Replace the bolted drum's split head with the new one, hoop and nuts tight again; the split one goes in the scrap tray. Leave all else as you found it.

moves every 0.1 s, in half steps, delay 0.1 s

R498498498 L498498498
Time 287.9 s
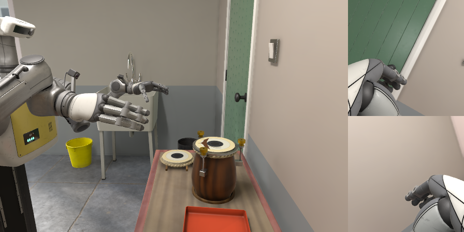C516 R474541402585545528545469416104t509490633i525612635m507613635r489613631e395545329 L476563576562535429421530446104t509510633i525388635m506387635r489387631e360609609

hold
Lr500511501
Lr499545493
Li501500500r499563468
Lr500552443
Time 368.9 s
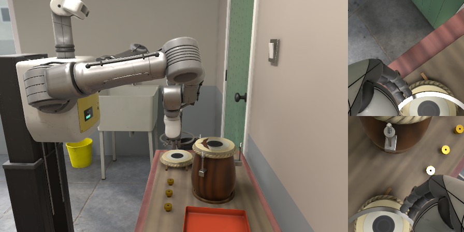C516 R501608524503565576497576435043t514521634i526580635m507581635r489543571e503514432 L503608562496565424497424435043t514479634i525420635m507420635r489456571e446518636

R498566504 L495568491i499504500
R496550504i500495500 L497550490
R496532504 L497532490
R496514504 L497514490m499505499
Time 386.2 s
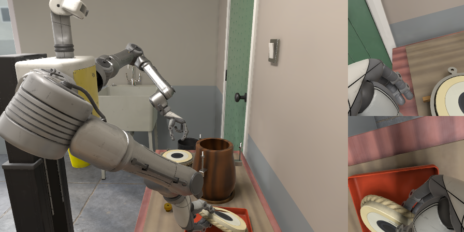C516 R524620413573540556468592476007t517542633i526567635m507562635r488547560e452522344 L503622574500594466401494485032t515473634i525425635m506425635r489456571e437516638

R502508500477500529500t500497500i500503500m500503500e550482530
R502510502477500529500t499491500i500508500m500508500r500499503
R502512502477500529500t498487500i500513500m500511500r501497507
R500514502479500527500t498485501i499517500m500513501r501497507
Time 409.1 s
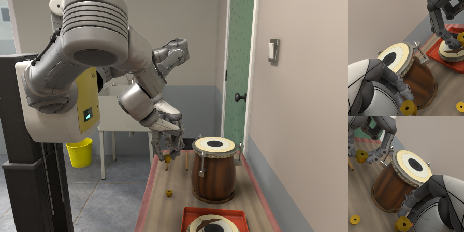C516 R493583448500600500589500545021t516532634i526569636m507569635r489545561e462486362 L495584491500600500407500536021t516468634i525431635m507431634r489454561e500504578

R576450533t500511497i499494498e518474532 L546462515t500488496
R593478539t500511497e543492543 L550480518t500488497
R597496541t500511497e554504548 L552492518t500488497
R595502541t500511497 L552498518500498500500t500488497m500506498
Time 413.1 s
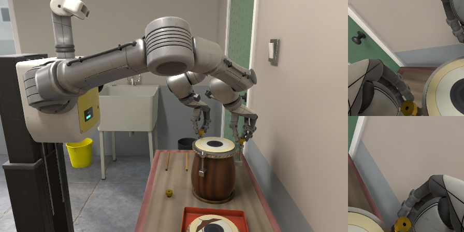C516 R560584476500600500589500546021t516532634i526569635m507570635r489547560e494500397 L525584499500600500427500432021t516468634i526431636m506431635r489454560e505504561

L498498500t500487497
Lt500487496
Lt500487496
R496496502 Lt500487496
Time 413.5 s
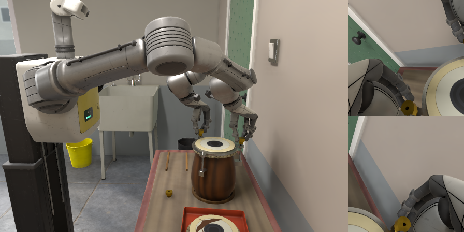C516 R560584476500600500589500546021t516532634i526569635m507570635r489547560e494500397 L525584499500600500427500432021t516468634i526431635m507431635r489454560e505504561

Lt499487496
Lt499487497
Lt499487497
Lt499488497
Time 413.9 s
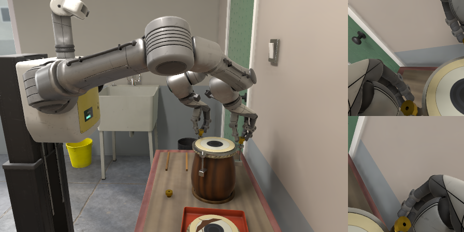C516 R560584476500600500589500546021t516532634i526569635m507570635r489547560e494500397 L525584499500600500427500432021t516468634i526431635m507431635r489454560e505504561

R498502500 L498502500t499488496
R498506498500506500500 L498504500500506500500t499489497i499506499
R496506500500536502500 L496502502500536500500t499489497i499505499
R494500503500568500500 L496498502500568500500t499489497m500505498
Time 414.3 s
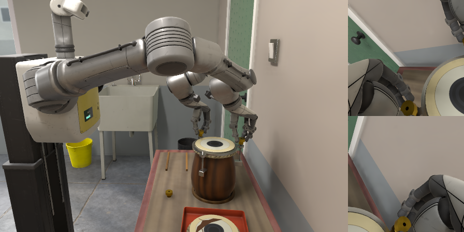C516 R560585476500600500591500541021t516532634i526569635m507570635r489547560e494498400 L525585499500600500424500435021t516468634i526432635m507431635r489454560e504503564

R495496505498588500500e511458593 L496498504500588500500t499489497
R496498502498602500500 L498498504498600500500t499489497
R498498502498608500500 L498498502498608500500t499490497
R498498502498610500500 L498498502498610500500t499490497e456502604
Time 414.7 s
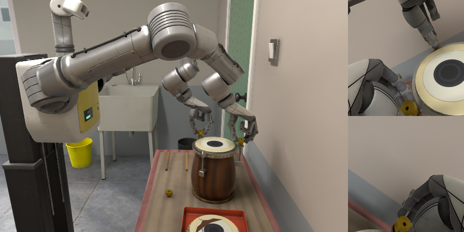C516 R560585476499600501597501475021t516532634i526569635m507570635r489547560e496491419 L525585499499600501400499498021t516468634i526431635m507431635r489454560e498501582

R498498500498604500500 L498500502498602500500t499489497
R496498500498590500500 L498500502498590500500t499490497e465504564
R496498500498580500500t502509498i499494499m499496499 L498500500498580500500t499490497e474492537
R496498500498558500500t501504499i499497499m500498499 L500498500496554500500t499491497
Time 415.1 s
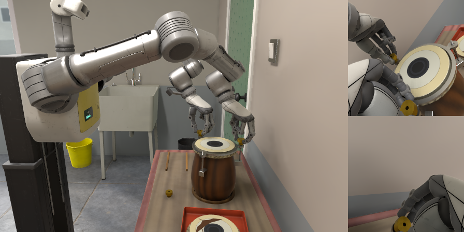C516 R560585476500600501555501417021t516532634i526569635m507570635r489547560e499497435 L524585499500600502424499565021t516467634i526431636m507430635r489454560e491500595

R496498500498528500500t500499500i500500499m501500500 L500496500496522500500t499491497e495502509
R496498498500476500500i500501500m501500500 L500498500t499490498
R496498498500424502500t500499500m500501500 Lt499490498
R496498498500396500500t500499500i500501500e487460425 Lt499490498
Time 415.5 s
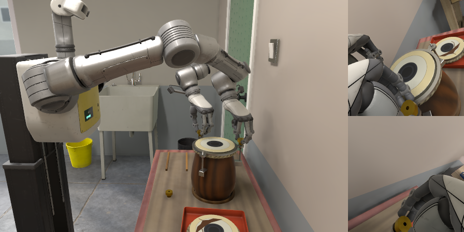C516 R560585476500600500553500415024t515531634i526571636m508571635r489547560e499495433 L525585499500600500437500578021t516468634i526431636m507431635r489454560e490500596

R496498498500390500500t500498500i500501500m500502500 Lt499490497i499506498
R496498498500390500500t499495500i500506500m500506500r500499502 Lt499490497
R498498498502390500500t499495500m500506500r500498505 L500498500500500500500t499490497
R498498496502396502500r500497507 Lt499490498
